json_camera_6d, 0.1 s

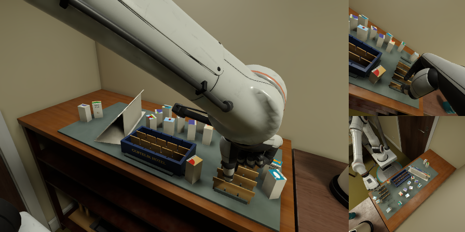R 149 141 484, -2 85 52, 57 -42 70, 4, tips 21 48 176, 22 86 178, 9 61 105, -14 57 94, -30 56 85. Base. Camera 436, 5 -89 -46
{"arm": {"position": [0.149, 0.141, 0.484], "rotation": [-0.820, -0.311, 0.481, 0.572, -0.420, 0.704], "gripper": 0.004, "thumb": [0.021, 0.048, 0.176], "index": [0.022, 0.086, 0.178], "middle": [0.009, 0.061, 0.105], "ring": [-0.014, 0.057, 0.094], "little": [-0.030, 0.056, 0.085]}, "base": [0.000, 0.000, 0.000]}

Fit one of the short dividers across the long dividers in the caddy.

{"arm": {"position": [0.159, 0.154, 0.481], "rotation": [-0.820, -0.299, 0.488, 0.572, -0.418, 0.705], "gripper": 0.004, "thumb": [0.021, 0.048, 0.176], "index": [0.022, 0.086, 0.178], "middle": [0.009, 0.061, 0.105], "ring": [-0.014, 0.057, 0.094], "little": [-0.029, 0.055, 0.084]}, "base": [0.000, 0.000, 0.000]}
